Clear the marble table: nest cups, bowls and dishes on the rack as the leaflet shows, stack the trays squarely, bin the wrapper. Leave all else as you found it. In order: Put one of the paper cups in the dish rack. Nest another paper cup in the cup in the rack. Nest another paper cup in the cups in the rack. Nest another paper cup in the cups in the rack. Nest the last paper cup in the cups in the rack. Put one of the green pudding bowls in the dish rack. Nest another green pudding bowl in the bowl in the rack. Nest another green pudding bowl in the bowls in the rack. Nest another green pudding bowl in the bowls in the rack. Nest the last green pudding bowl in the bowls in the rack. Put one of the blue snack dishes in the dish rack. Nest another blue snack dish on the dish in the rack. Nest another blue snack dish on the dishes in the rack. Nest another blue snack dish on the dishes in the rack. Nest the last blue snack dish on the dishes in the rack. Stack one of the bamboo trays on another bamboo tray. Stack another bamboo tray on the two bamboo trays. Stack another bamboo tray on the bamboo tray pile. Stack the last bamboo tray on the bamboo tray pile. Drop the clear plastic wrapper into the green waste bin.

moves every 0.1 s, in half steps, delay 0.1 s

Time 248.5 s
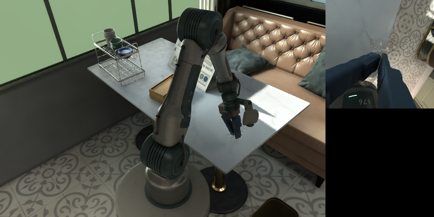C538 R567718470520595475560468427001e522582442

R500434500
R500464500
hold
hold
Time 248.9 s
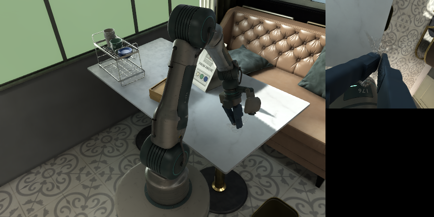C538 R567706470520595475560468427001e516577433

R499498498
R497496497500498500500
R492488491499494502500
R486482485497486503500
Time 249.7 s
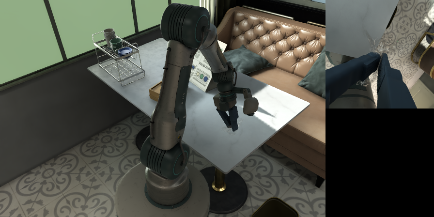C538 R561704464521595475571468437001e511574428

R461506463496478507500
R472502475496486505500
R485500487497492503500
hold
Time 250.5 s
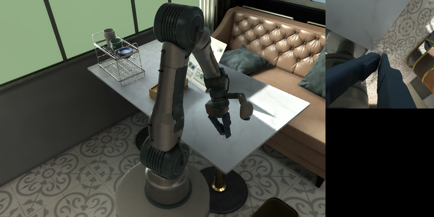C538 R553706456520595474583470453001e507572423

hold
R501498498
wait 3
B502497500
B507487500
R501498496 B515474500
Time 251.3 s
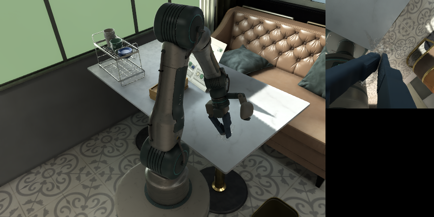C538 R553706456520594474582469452001e507572423

R504498495502500501500 B522462500
B527454500
B529450501
B528451501
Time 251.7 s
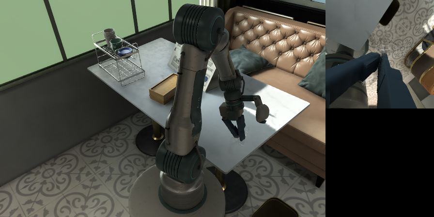C538 R569706450520595475582470452001e523572417

B525456500
B520466500
B513479500
R496498501
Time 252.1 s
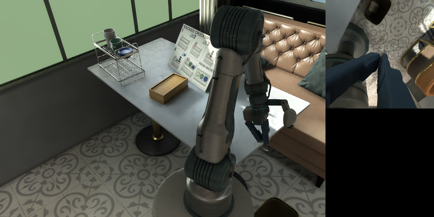C538 R587706443520595475583470452001e542571409

hold
hold
hold
hold
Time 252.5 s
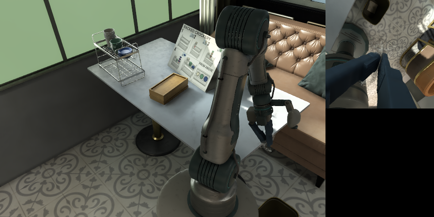C538 R591706442520595475583469452001e544571409

hold
hold
R506522500502504501500
R515548505503510503500
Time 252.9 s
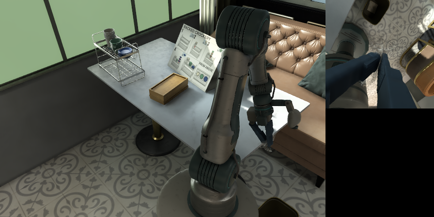C538 R591706442520595475583470452001e545572409

R527576508505516506500
R533590510505520506500
R535598510505522504500
R534598512507520504500
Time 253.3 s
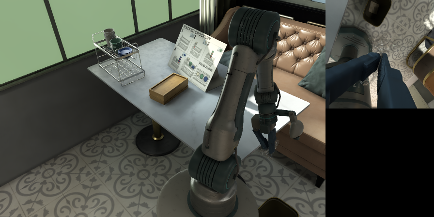C538 R596721444514596475578474443001e557578421

R534600512507520504500
R536600513505522504500
R536598513503522505500
R536598513505522506500
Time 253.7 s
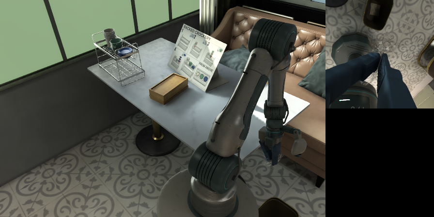C538 R604743447507597476569478431001e575593435

R535598515505522506500
R535598515503522505500
R535598515503520505500
R533600514503520503500
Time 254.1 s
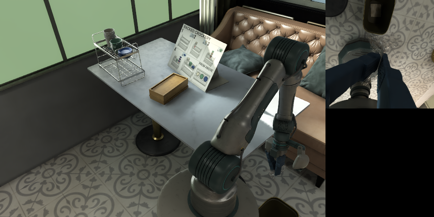C538 R612764450498597477557483420001e590612443

R531600513501522502500
R531600513501522504500
R530600513501522504500
R528600512501522504500
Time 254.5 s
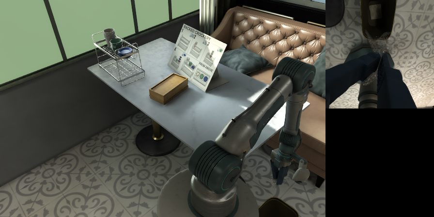C538 R619786453491597478545485412001e602634447

R524602511501522504500
R522602511500522506500
R518602509498522506500
R512598508499520504500
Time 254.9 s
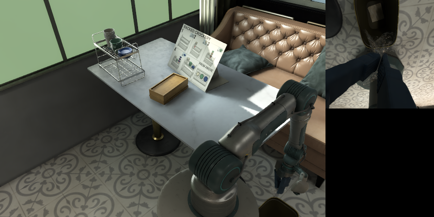C538 R624808456482596480530486406001e609658448

R505582504499516502500
R502556501499512502500
R500526500
R500506500
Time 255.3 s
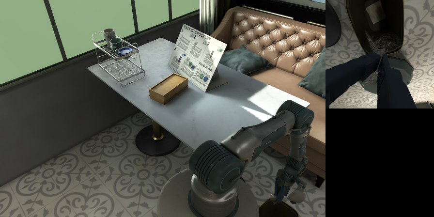C538 R626826457477595481519485403001e611678446

R500498500
hold
R498500499
R500518500
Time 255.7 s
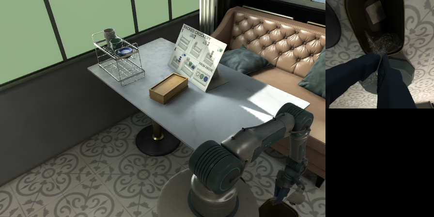C538 R626827457477595481518485403001e611679446

R500540500
R498564499
R498580499
R498590499
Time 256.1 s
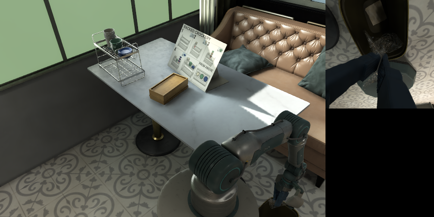C538 R626838457476595480519485403001e610688445

R500588500
R498568499
R499546498503500497540
R500524500501500496540
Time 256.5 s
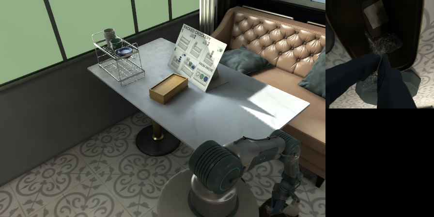C538 R626854457476595481519485403001e605709442

R500512500501500498540
R500502500500500500540
R500498500500500500525
hold
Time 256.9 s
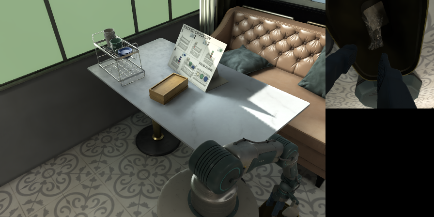C538 R626857457477595481518485403045e603714440

hold
hold
hold
R501472498
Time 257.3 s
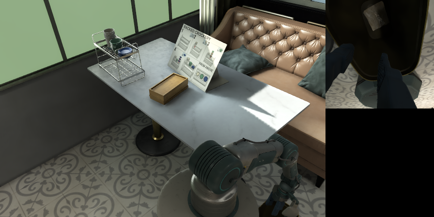C538 R626857458477595481519485403050e603714440

R501444498
R502414501
R498398499
R500388500
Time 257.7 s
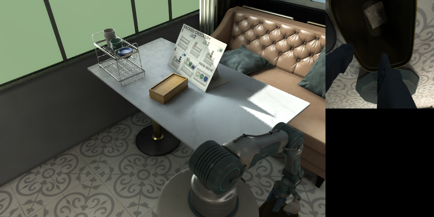C538 R626845457478596481518485403050e607701443

R500392500
R500412500
R498436499
R498466499
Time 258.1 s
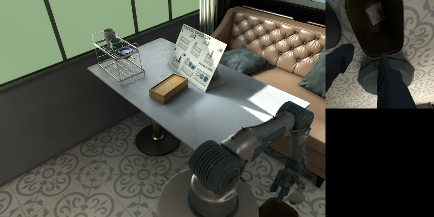C538 R626825457478596481518485403050e611678446

hold
hold
hold
hold
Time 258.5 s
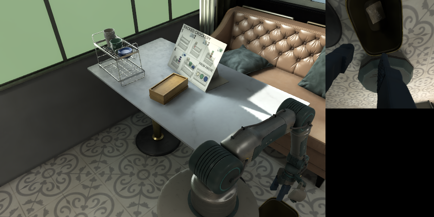C538 R626822457477595481519485403050e611674446

hold
hold
hold
hold
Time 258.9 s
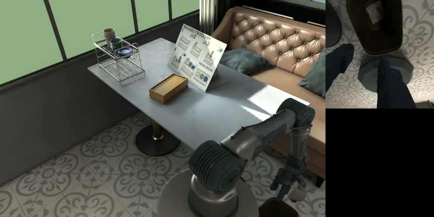C538 R626822457477595481519485403050e611674446

hold
hold
hold
hold
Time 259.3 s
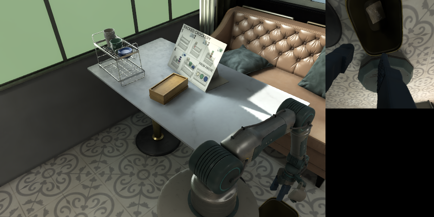C538 R626822457477595481519485403050e611674446

done
